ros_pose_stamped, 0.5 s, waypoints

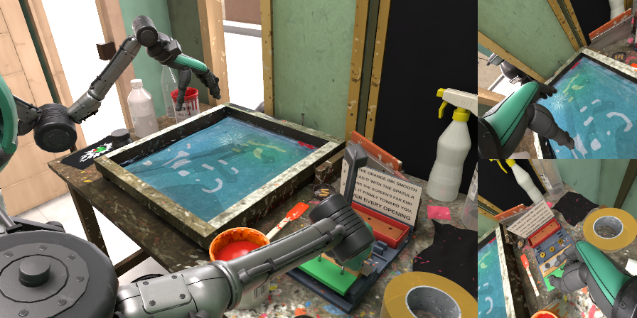R 511 -367 144, 12 83 -55, 76 -43 -49, 9, tips 15 29 124, 15 64 125, 6 43 74, -10 40 66, -21 39 60. L 555 125 234, 0 0 -100, -100 0 0, 96, tips 15 12 123, 21 -106 124, 4 -106 125, -13 -107 122, -28 -104 102. Base. Camera 118 -705 597, 48 72 -51, 81 -58 -7
right_pose: {position: {x: 0.5109, y: -0.3667, z: 0.1443}, orientation: {x: -0.810, y: -0.345, z: -0.245, w: 0.406}}
right_gripper: {position: 0.0094}
right_thumb: {thumb_x: 0.0149, thumb_y: 0.0295, thumb_z: 0.1243}
right_index: {index_x: 0.0151, index_y: 0.0645, index_z: 0.1251}
right_middle: {middle_x: 0.0064, middle_y: 0.0434, middle_z: 0.0738}
right_ring: {ring_x: -0.0098, ring_y: 0.0403, ring_z: 0.0659}
right_little: {little_x: -0.0210, little_y: 0.0387, little_z: 0.0600}
left_pose: {position: {x: 0.5555, y: 0.1249, z: 0.2342}, orientation: {x: 0.707, y: -0.707, z: -0.001, w: 0.000}}
left_gripper: {position: 0.0960}
left_thumb: {thumb_x: 0.0150, thumb_y: 0.0120, thumb_z: 0.1231}
left_index: {index_x: 0.0211, index_y: -0.1057, index_z: 0.1242}
left_middle: {middle_x: 0.0040, middle_y: -0.1062, middle_z: 0.1253}
left_ring: {ring_x: -0.0126, ring_y: -0.1069, ring_z: 0.1215}
left_little: {little_x: -0.0281, little_y: -0.1044, little_z: 0.1022}
base: {forward: 0.0000, left: 0.0000, turn_left: 0.000}

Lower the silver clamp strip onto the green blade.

right_pose: {position: {x: 0.5371, y: -0.3665, z: 0.1339}, orientation: {x: -0.744, y: -0.629, z: -0.140, w: 0.175}}
right_gripper: {position: 0.0099}
right_thumb: {thumb_x: 0.0148, thumb_y: 0.0296, thumb_z: 0.1243}
right_index: {index_x: 0.0146, index_y: 0.0647, index_z: 0.1249}
right_middle: {middle_x: 0.0063, middle_y: 0.0435, middle_z: 0.0740}
right_ring: {ring_x: -0.0098, ring_y: 0.0396, ring_z: 0.0649}
right_little: {little_x: -0.0211, little_y: 0.0391, little_z: 0.0596}
left_pose: {position: {x: 0.5559, y: 0.1245, z: 0.2338}, orientation: {x: 0.707, y: -0.707, z: 0.000, w: 0.000}}
base: {forward: -0.0001, left: -0.0001, turn_left: 0.000}
